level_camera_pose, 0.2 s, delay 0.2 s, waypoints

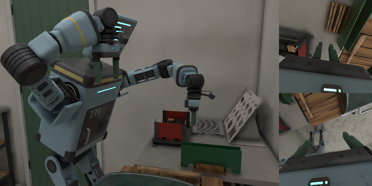R -118 89 823, 0 100 0, -41 0 -91, 110. L 265 348 1081, 0 100 0, -29 0 -96, 22. Base. Camera 532, 0 18 98, 100 2 0
R470522456500600500459500409110 L566587520500600500471500404022 B500500500

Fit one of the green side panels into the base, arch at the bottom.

R471523456500600500459500409110 L567592499500600500472500404022
